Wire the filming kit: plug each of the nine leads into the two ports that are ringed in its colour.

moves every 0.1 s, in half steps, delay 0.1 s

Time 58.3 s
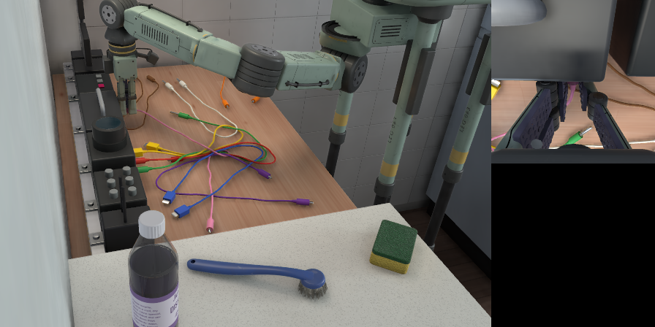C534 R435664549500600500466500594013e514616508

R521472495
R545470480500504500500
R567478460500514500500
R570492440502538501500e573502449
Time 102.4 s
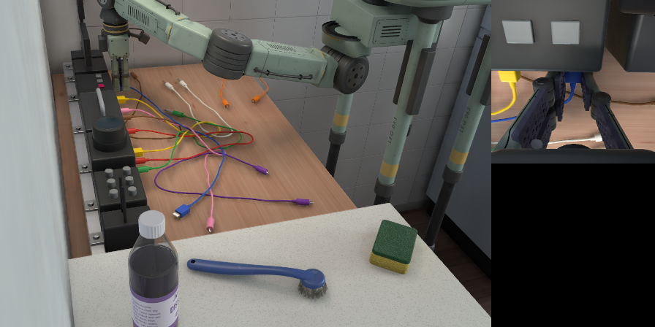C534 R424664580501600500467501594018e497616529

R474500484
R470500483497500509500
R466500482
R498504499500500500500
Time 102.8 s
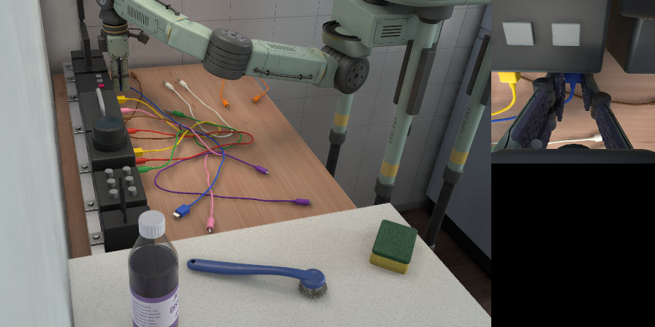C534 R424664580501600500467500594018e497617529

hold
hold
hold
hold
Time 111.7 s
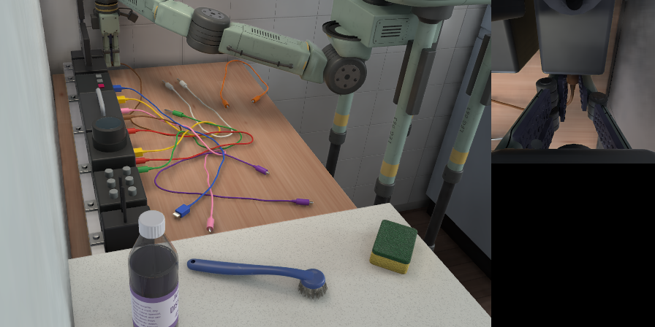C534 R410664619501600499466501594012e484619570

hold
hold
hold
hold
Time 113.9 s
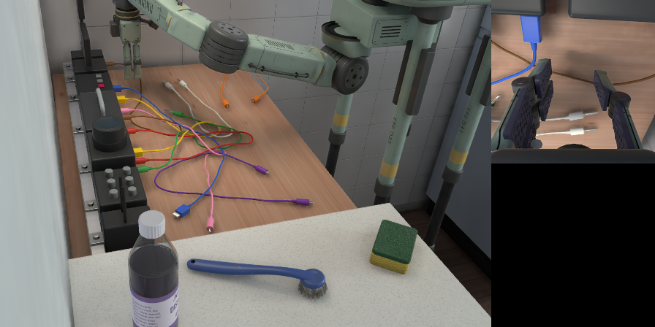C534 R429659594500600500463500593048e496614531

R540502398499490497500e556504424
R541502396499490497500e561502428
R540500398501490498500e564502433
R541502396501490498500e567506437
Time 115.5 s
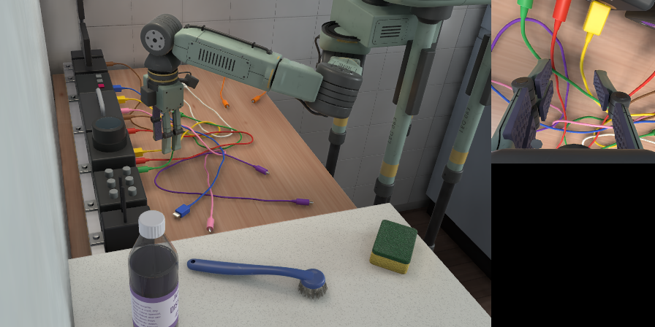C534 R464660506500600500438500578047e553616489

R540502398498490499500e539504492
R540502398498492499500e536506494
R540500399500494500500e527506495
R538502405500494500500e523508495
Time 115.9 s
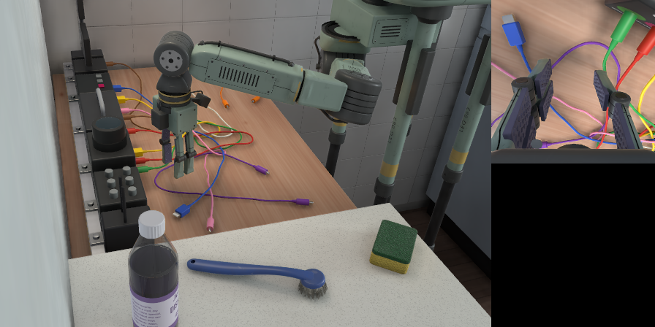C534 R474660481500600500432500573047e562617487

R527502429e511502498
R517502451
R508500477
hold
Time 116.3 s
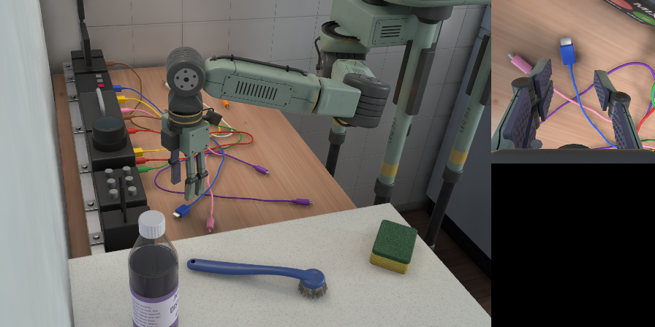C534 R480660465500600501430500571048e566618486

hold
hold
hold
hold
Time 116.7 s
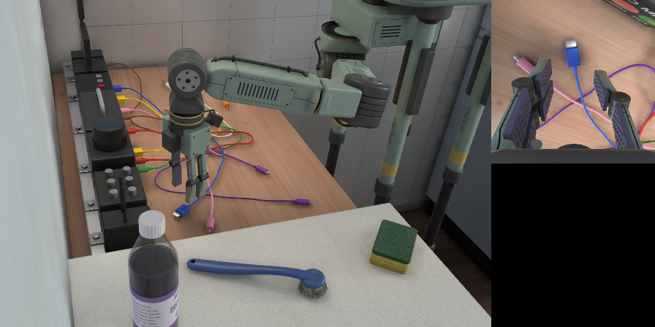C534 R480660465500600500430500572047e566618486

hold
R499500502
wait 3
R499516502500492500484
R501532503500484500500
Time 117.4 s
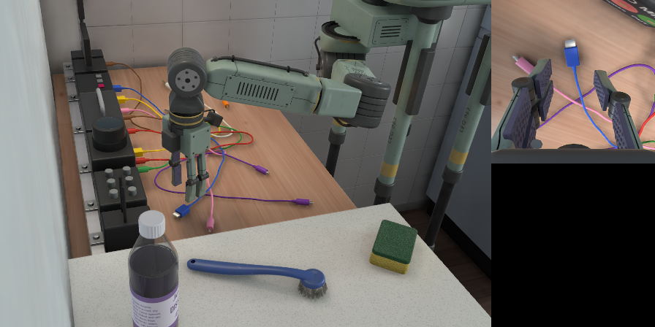C534 R480660465500600500430500572048e566618486

R502548501500480500500
R502550501500480500500
R499542502500488500500
R500530500e503506499
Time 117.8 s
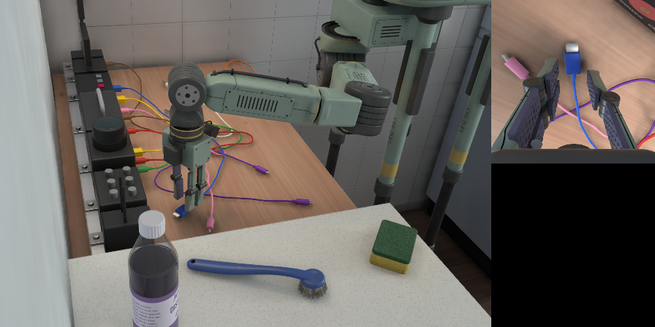C534 R480669465500600500421500562032e567623485

Re504502499
hold
R500500500
R500502500500498500469
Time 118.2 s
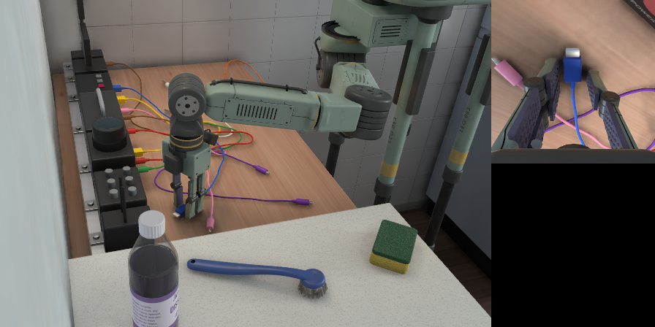C534 R480673465500600500420500560031e568624485

hold
R500500500500500500500
hold
hold
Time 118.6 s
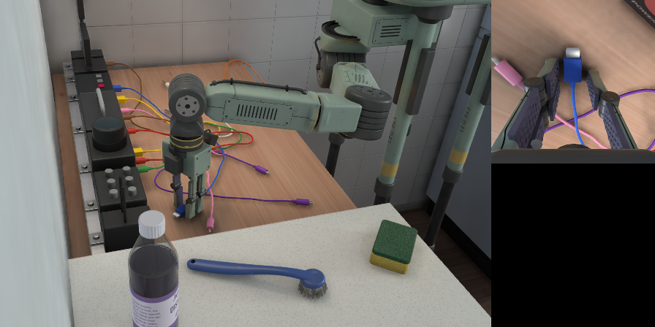C534 R480673465500600500420500560031e568624485

hold
hold
hold
hold
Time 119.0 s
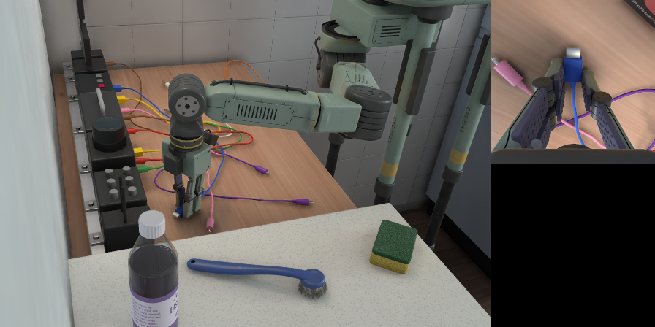C534 R480673465500600500420500560018e568624485

hold
hold
hold
hold
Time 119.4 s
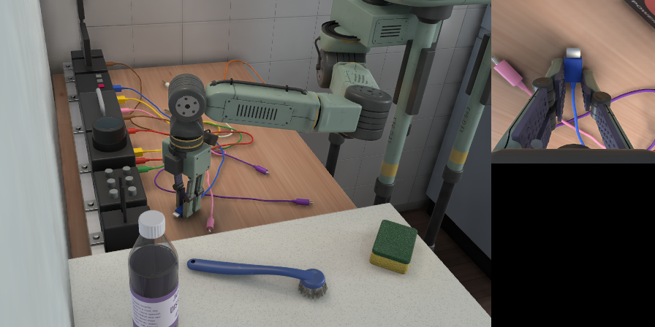C534 R480673465500600500420500560018e568624485

hold
R499482502
R498462506
R490442522
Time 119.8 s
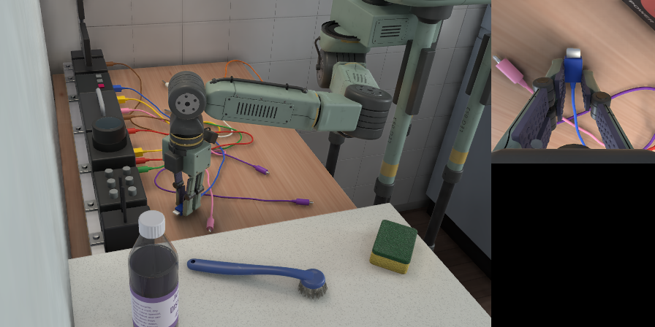C534 R480672465500600500420500560018e568624485

R481436542500504500500e484464509
R472450569500508500500e480466510
R463470587500510500500e471476509
R460488596501512498500e466490507
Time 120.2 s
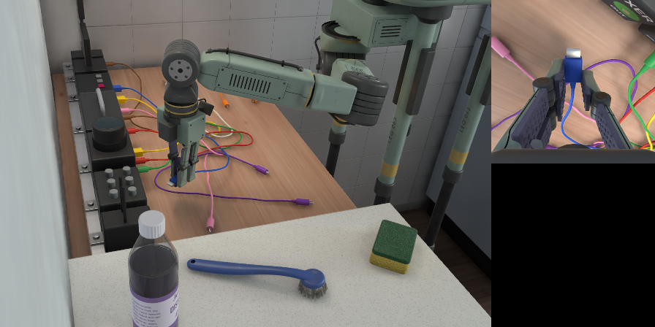C534 R476660476500600500422500563018e564617486

R458498602501514498500e459494507
R459500600500514500500e457494508
R458500602502514501500e452494511
R459500600502514501500e449496512
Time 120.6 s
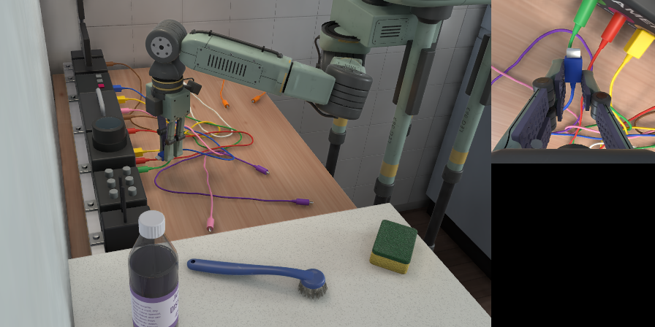C534 R467659497500600499429501570018e556615488

R458500602502516501500e443494516
R459500598500516500500e442492520
R459500600500514500500e437496522
R458500602502514501500e433494527
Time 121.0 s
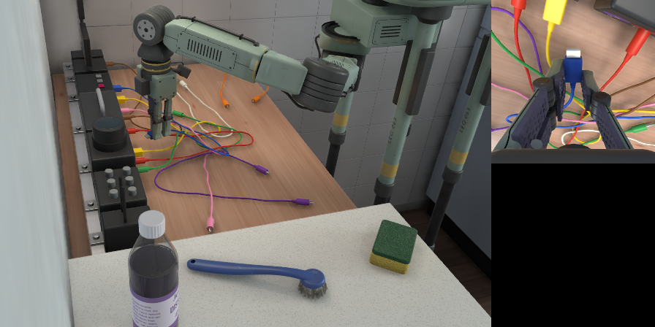C534 R458659518501600499437501578018e544614491

R456500601502514501500
R459500598502514501500
R459502600500516500500e431498539
R459502598500516500500e434494545
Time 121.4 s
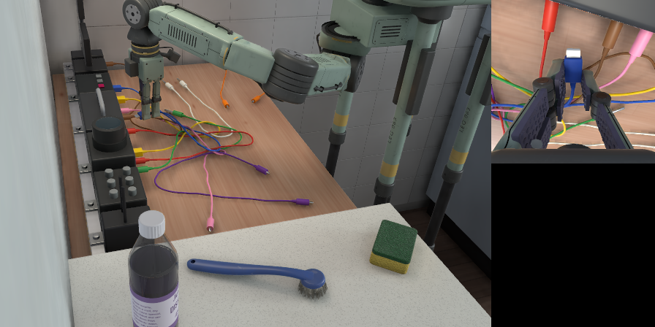C534 R449659540501600500446501584018e530613498

R459500600501514503500e434494549
R458498602501514503500e432498555
R459500598500514500500e433500559
R459500600500516500500e435500564
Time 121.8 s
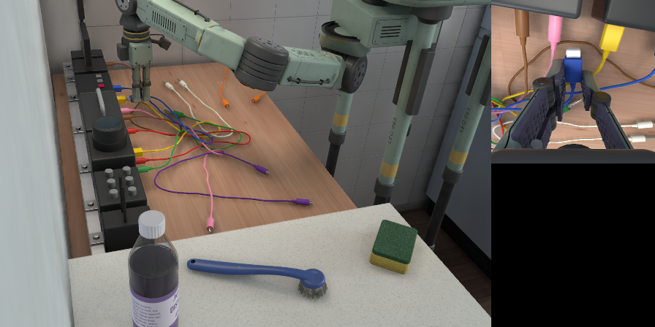C534 R442659558500600500454500589018e515612509

R459500600501514503500e438498569
R458500602501512503500e441504572
R458502595500510500500e446504576
R457510591500506500500e449508578
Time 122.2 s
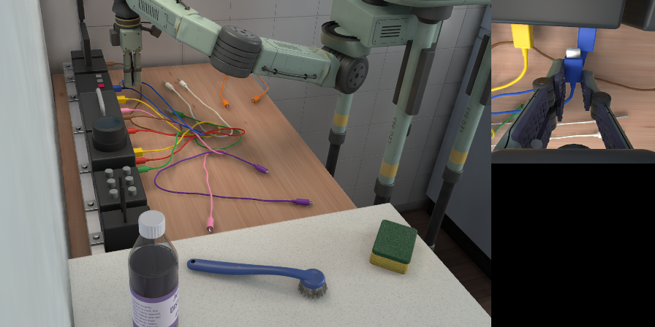C534 R432659582501600500464500593018e502612524

R460516579e458510570
R467522552501502503500e473512548
R478522526
R489516507
